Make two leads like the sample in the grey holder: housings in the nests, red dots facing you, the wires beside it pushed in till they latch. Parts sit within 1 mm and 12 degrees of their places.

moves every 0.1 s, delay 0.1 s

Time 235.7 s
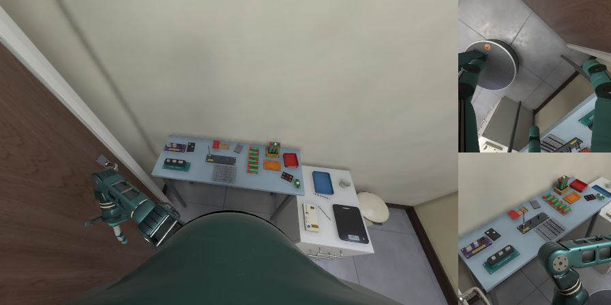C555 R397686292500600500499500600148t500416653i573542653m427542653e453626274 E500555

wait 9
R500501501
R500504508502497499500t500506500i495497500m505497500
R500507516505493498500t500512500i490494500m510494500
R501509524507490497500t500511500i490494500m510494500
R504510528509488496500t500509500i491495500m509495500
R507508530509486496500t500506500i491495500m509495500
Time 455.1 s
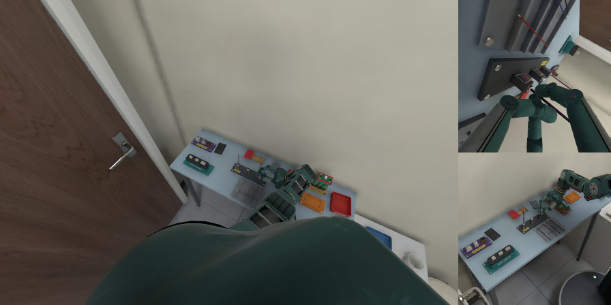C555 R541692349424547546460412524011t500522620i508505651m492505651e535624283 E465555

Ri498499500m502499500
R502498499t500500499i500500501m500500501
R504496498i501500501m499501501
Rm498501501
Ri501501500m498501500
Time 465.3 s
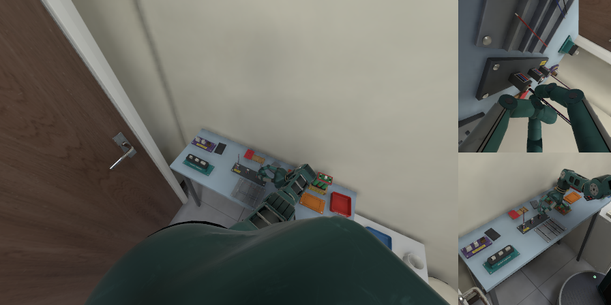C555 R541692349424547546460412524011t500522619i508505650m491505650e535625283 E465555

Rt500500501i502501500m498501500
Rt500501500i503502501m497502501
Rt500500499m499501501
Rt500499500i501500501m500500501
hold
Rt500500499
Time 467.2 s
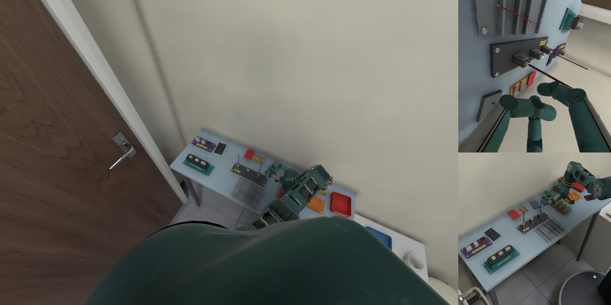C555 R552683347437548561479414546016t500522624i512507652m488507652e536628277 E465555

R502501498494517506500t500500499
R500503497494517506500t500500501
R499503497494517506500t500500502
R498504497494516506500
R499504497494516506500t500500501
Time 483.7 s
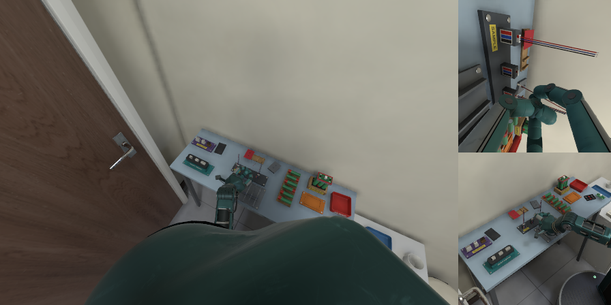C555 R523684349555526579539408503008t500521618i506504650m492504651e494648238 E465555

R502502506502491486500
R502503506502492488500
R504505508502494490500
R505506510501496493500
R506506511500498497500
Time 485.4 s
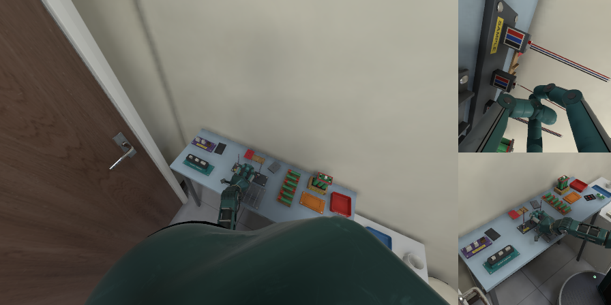C555 R526688356547512587517402504008t500521618i506504650m492504651e494648243 E465555

hold
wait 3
R500501500
hold
hold
R500501498
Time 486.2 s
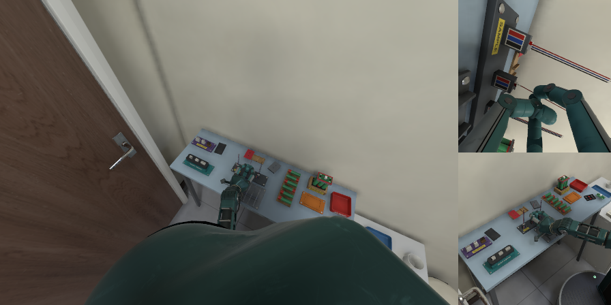C555 R526688356547512587517402504008t500521618i506504650m492504651e494648243 E465555

R500501495
R500501494
R500501495
R500500497
hold
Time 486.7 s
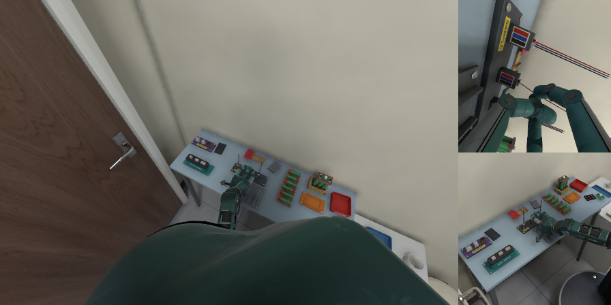C555 R526689354547512587517402504008t500521618i506504650m492504651e494648241 E465555

hold
hold
R500498500
R500496500
R500497504
R500499507
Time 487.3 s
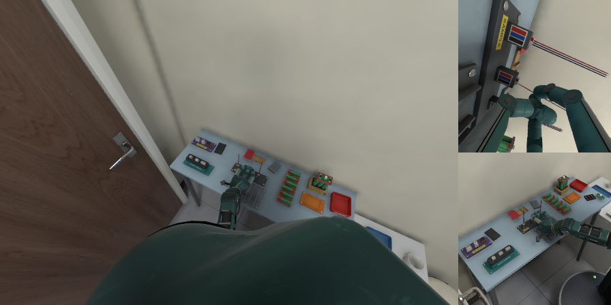C555 R526687354547512587517402504008t500521618i506504650m493504651e494648241 E465555

R500500506
hold
hold
hold
hold
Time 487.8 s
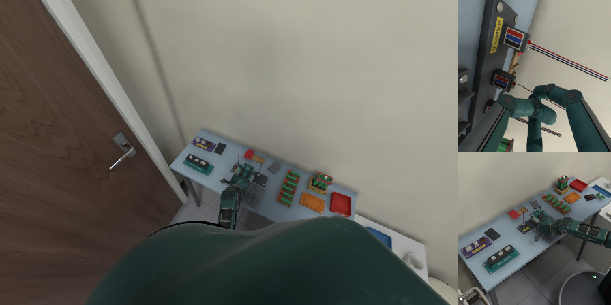C555 R526687356547512587517402504008t500521618i506504650m493504651e494648243 E465555

hold
hold
hold
R500501500
R500503500
hold
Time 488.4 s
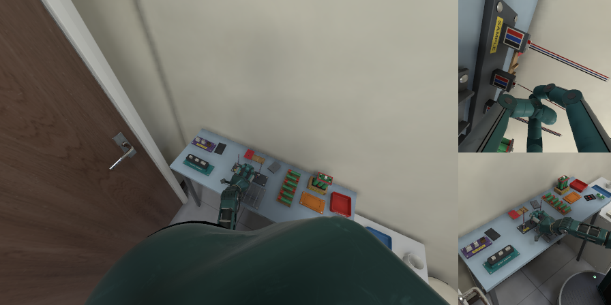C555 R526688356547512587517402504008t500521618i506504650m493504651e494648243 E465555

hold
R500500498
R500501496
R500501495
R501500495
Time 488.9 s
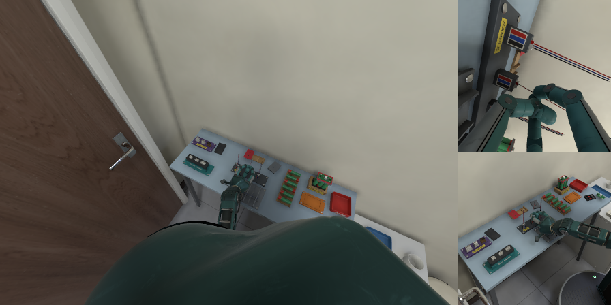C555 R526689355547512587517402504008t500521618i506504650m493504651e494648242 E465555

hold
hold
hold
R500498500
R500496500t500501498
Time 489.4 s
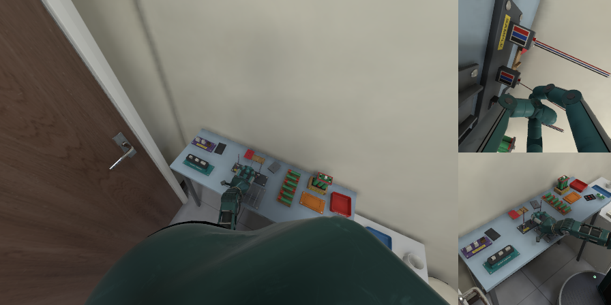C555 R526688354547512587517402504006t500521618i505503649m494504651e494648241 E465555

R500497503t500501499
Rt500501500
R499500502
Rt500500502
Rt500500501
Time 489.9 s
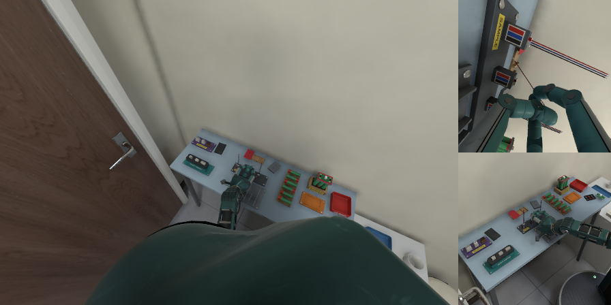C555 R526687355547512587517402504008t500522618i506503649m493504651e494648241 E465555

Rt500500499
Rt500499500
Rt500499500
R499499500500498499500t500500499
R498499500499495498500
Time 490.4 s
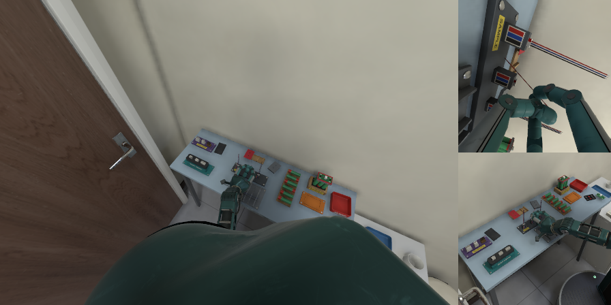C555 R526687355546512588517401504008t500521618i506503649m493504651e494648241 E465555

R497499500499492498500
R497498501499491498500
R496498501499490497500t500500501
R496498501498489497500
R496499501498490497500t500500502
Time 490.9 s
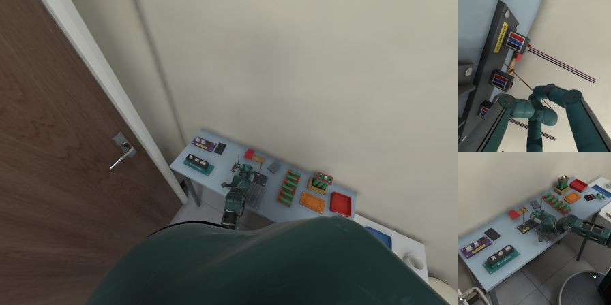C555 R524686356531512594511401509008t500522617i506503649m493504651e494648240 E465555

R496499502499490497500t500500501
R497499502499491497500t500500499
R497499502499492497500t500499500
R497499501499493498500t500499500
R498499501499494498500t500500499
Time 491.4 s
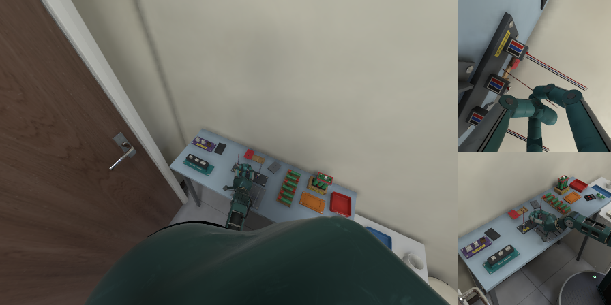C555 R521686356516513598504401513006t500521618i505503649m494504650e494648240 E465555

R499499501499495498500
R498500501499496499500
Ri498499499
R500500500m501499499
Rt500501501
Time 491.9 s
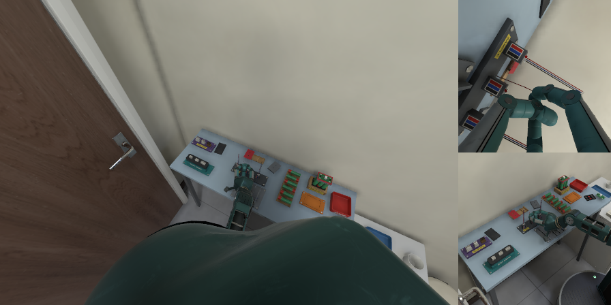C555 R521686357511514598502401514005t500522617i504502648m495503650e494648241 E465555

Rt500501502i497499498m502499499
Rt500500501
hold
hold
Rt500499500
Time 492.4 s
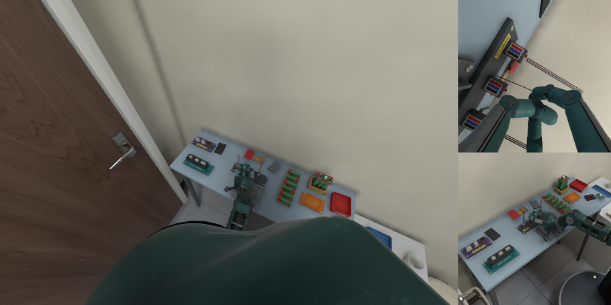C555 R521686357511514598502401514005t500522618i504502648m495503650e494648241 E465555

Ri502501501m499501501
Rt500500499
Ri501501501
Rm499500501
hold
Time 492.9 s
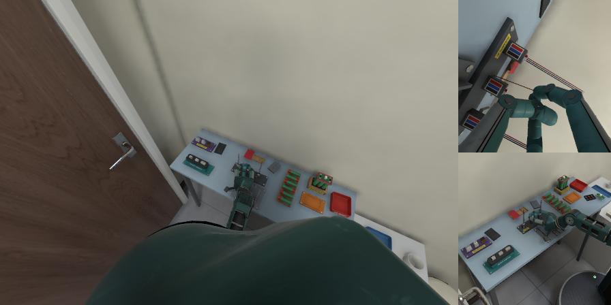C555 R521686357511514598502401514008t500522617i506503649m493504651e494648241 E465555

Rt500500501i499499500
Rt500500502m501500500
Rt500500501i499499500
Rt500500499i499499500
Rt500499500m501499500
Rt500499500i499500501
Rt500500499
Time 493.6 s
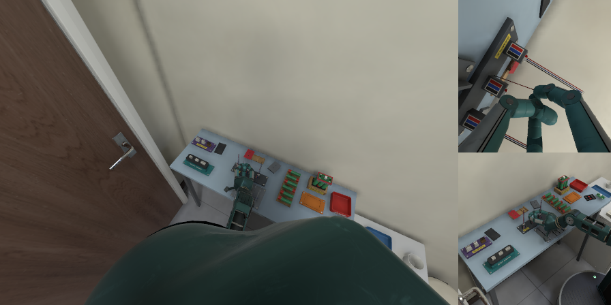C555 R521686357511514598502401514009t500522618i506504651m492505653e494648241 E465555

Ri500500501
Ri501500501
hold
R500500499500503500500t500500501
R501500499500507500500
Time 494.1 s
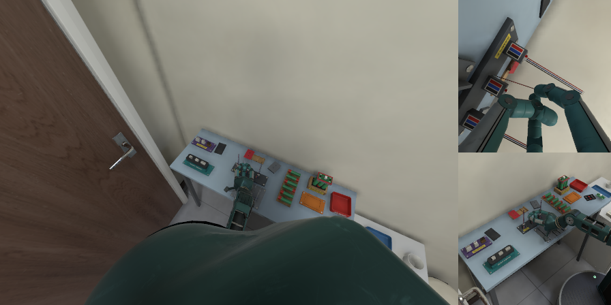C555 R521686357511514598502401514010t500522617i507504653m492505653e494648241 E465555

R501499498500509500500t500501502
R501499498501510500500t500501501
R502500499501511499500t500500499
R502500499501512499500t500499501
R502499499501512500500t500499500
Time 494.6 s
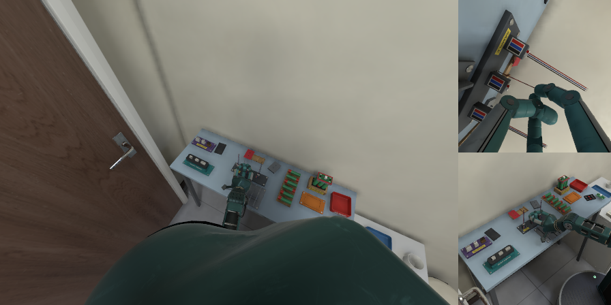C555 R522686356527513595503401513010t500523618i507504653m492505653e494648240 E465555

R502500499500510500500
R501500499500509500500t500500499
R501501499500507500500t500500499
R501501499501505500500
R501500500501504500500
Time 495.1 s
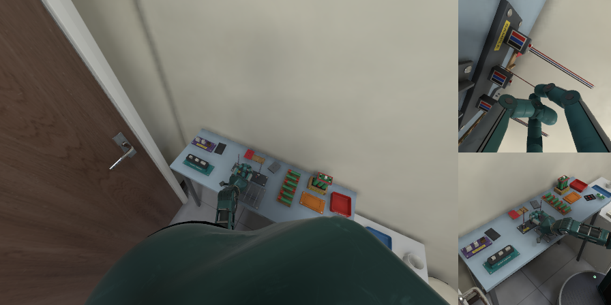C555 R523686355544512589505401511010t500522617i507504653m492505653e494648241 E465555

Rt500501501
R500500500t500501502
Rt500500501
Rt500499500
Rt500499500
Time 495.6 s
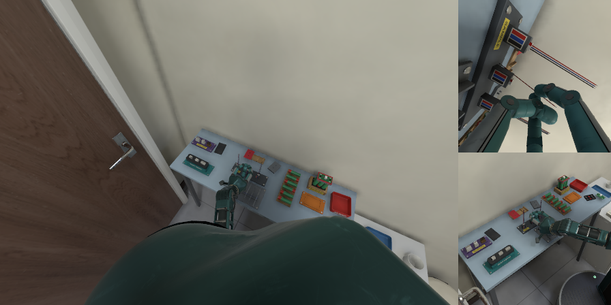C555 R524686355547512588506401510009t500522619i507504653m493504653e494648242 E465555

Rt500499500
Rt500500499
R499500499
Rt500501498
R498500499t500501499
R498500498t500501500
Rt500500502
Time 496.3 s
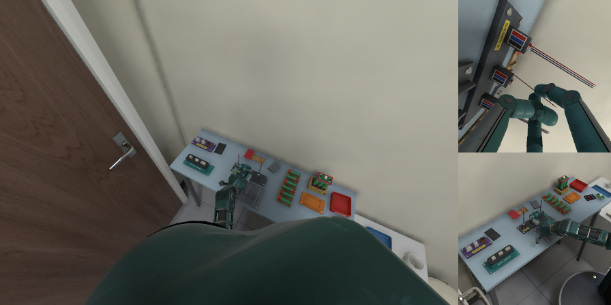C555 R523686355547512588505401510010t500523617i507504653m493504653e494648241 E465555

R499501498
R499501498
R499500498t500499500
Rt500499500
hold
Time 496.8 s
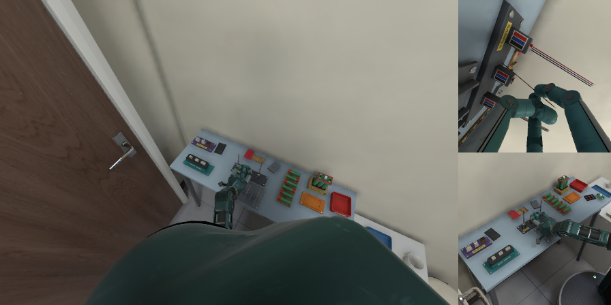C555 R522686354547512588506401510009t500522619i507504653m493504653e494648240 E465555

Rt500500499
hold
Rt500501498
hold
Rt500501500
R500499501499500500500t500500501
R500499503t500500502
R499499505499500501500t500500501
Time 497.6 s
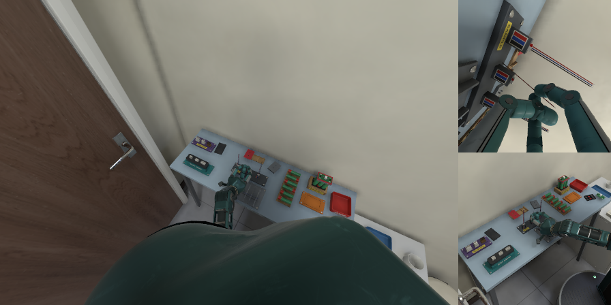C555 R522686354547512588505401511010t500522618i507504653m493504653e494648241 E465555

R499499505t500499500
R500498504498500501500t500499500
R500499504
R500499503t500500499
R500500502499500501500
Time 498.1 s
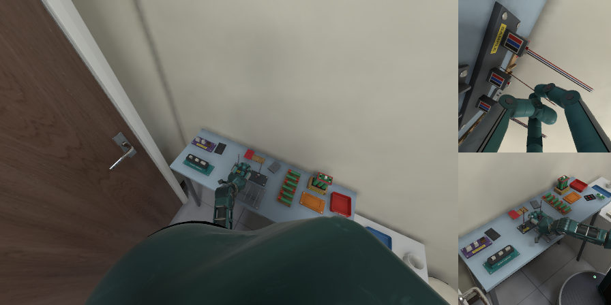C555 R522685356547515587507401513009t500522618i507504653m493504653e494648243 E465555

hold
R500499500500500500500
hold
Rt500501501
Rt500501502i502501500m503499498
Rt500500501
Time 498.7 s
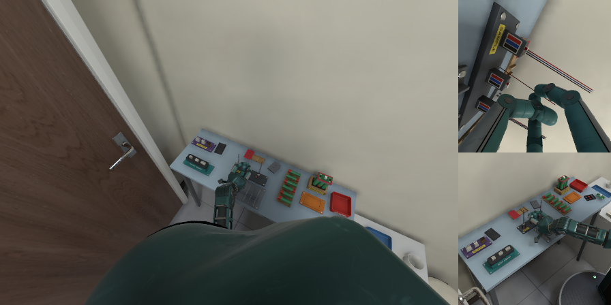C555 R522685357546516587507401514010t500522618i507504653m493504652e494648244 E465555

Rt500499500
Rt500499501i502501500m502499499
Rt500499500i502501500
Rt500500499i502501500
Ri502501500
Rt500501498
hold
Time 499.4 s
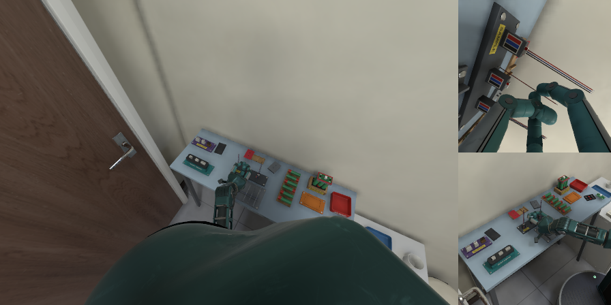C555 R522685357546516587507401514010t500522617i511507652m496502650e494648244 E465555

Rt500501500
Rt500500502
hold
hold
R500501501t500499500
R501503501
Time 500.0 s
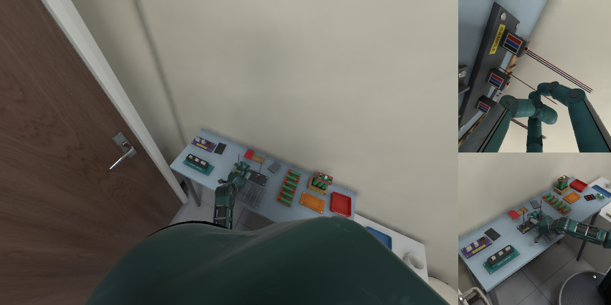C555 R522685357546516587507401514010t500522619i512507653m496502650e494648244 E465555

R501504501
R501505501t500500499
R501505501499500500500
R501504501t500501498
R501504502499500501500t500501499
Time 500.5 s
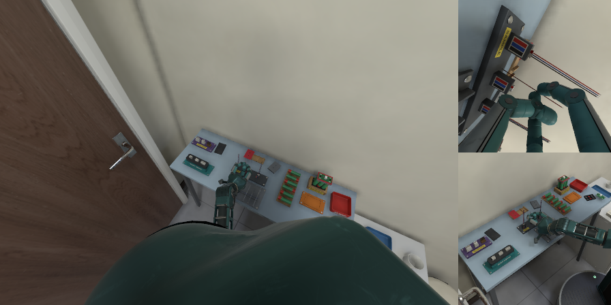C555 R523688357546516587507401515010t500522617i512507653m496502650e494648245 E465555

R501504502t500501500
R501504501t500500502
R501503500t500500502
R500502500t500500501
R500501500t500499500
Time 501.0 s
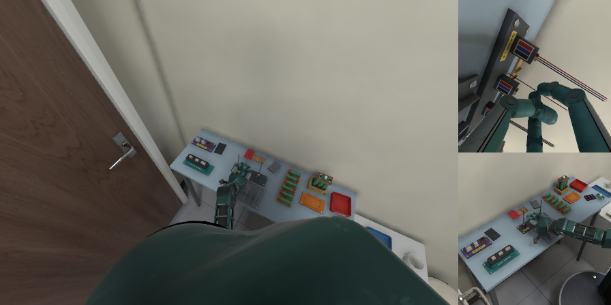C555 R523690358546517587508402515010t500522619i512507653m496502650e494648246 E465555

Rt500499500
hold
Rt500500499
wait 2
R500500501499500498500
R499500502499500497500
R499500502499499496500t500501501
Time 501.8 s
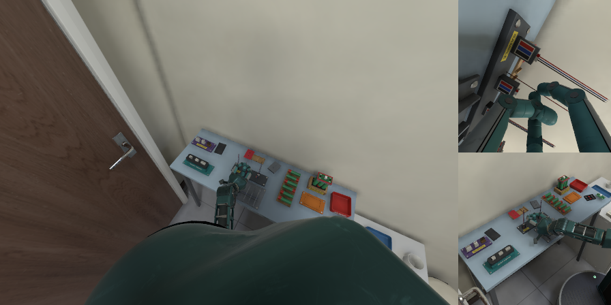C555 R523690358547517587506401516010t500522617i512507653m496502650e494648247 E465555

R500500502498499495500
R500500502498499495500
R500500502499499496500t500499500
hold
R499499501500500499500
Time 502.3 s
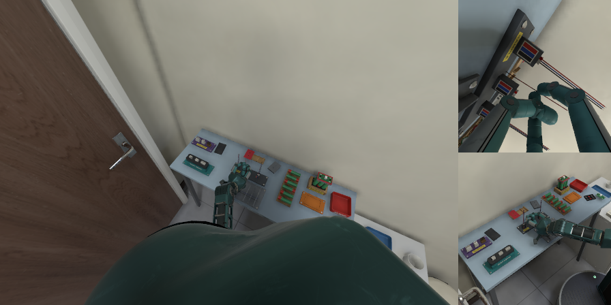C555 R523690359546516587498402518010t500522618i512507653m496502650e494648248 E465555

Rt500500499
R500500500
Rt500500499i502501500m498501500
hold
hold
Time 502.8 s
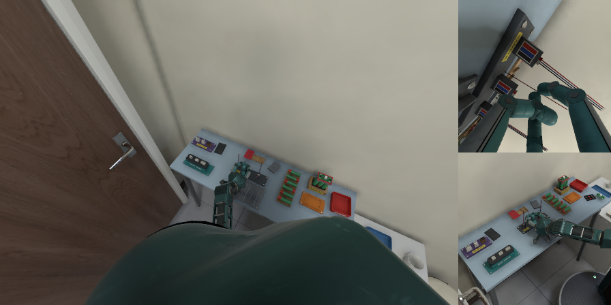C555 R523690359547515587498402518012t500522617i513507652m495503650e494648248 E465555

Rt500501501m498501500
Rt500501502m498501500
Rt500500501m497502501
Rt500499500m497502501
Rt500499500m497502501
Rt500499500m497502501
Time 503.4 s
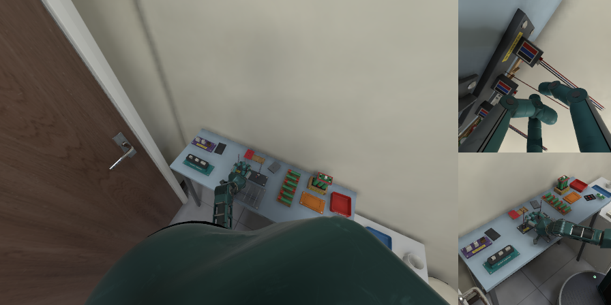C555 R523690359547515587498402518016t500522618i513508653m490506651e494648248 E465555

Rt500500499m497502501
Rm497502501
Rt500501499m497502501
hold
Ri498499500m503498499
Rt500500501i496497498m504498498
Rt500500502m504498498
Rt500500503i495497498m504498498
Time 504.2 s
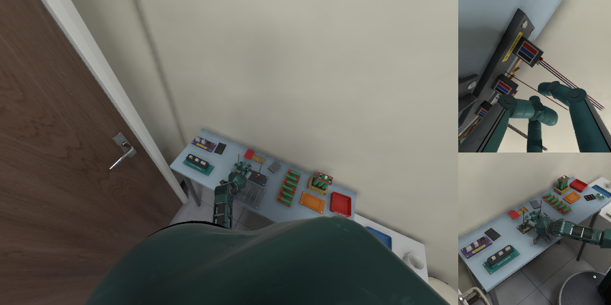C555 R523690359547515587498402518015t500522618i511506652m490506651e494648248 E465555

Rt500500503i496498498m503498499
Rt500500503i496498498m503498499
Ri496498499m503498499
Rt500499500i497498499m503498499
Rt500499500i496498498m504498498
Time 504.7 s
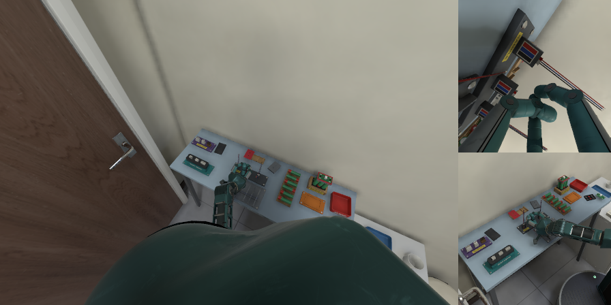C555 R523690359547515587498402518009t500522622i507504650m493504650e494648248 E465555

Ri496498498
Rt500500499
Rt500501498m504498498
Ri496498498
Rt500499500
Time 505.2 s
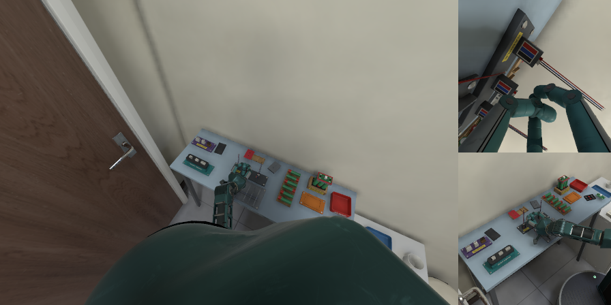C555 R523690359547515587498402518008t500522621i506504650m493504650e494648248 E465555

hold
Rt500499500
Rt500500499
hold
Rt500501498
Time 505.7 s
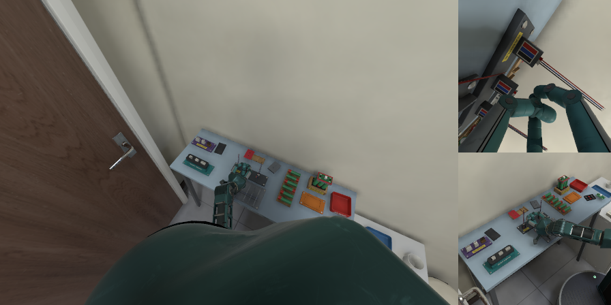C555 R523690359547515587498402518008t500521620i506504650m493504650e494648248 E465555

hold
hold
hold
Rt500500501
hold
